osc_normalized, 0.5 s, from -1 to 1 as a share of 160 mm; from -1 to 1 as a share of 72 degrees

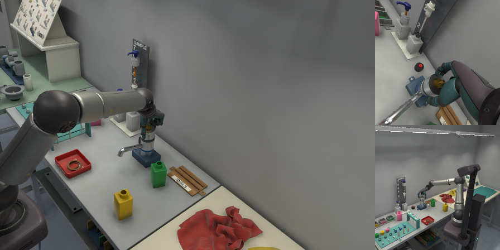R 614 -84 151, 0 1 -100, 96 28 0, 68, tips 15 5 125, 24 88 126, 6 88 125, -10 41 62, -22 41 55. Base. Camera -160 -702 857, 72 41 -55, 56 -82 13

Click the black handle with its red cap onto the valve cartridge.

[0.006, 0.005, 0.334, 0.000, 0.001, -0.021, -0.24, 0.000, 0.024, 0.000, 0.000, -0.024, 0.000, 0.000, -0.033, 0.000, 0.001, -0.005, 0.015, 0.002, -0.002, 0.026, 0.000, 0.000, 0.000]
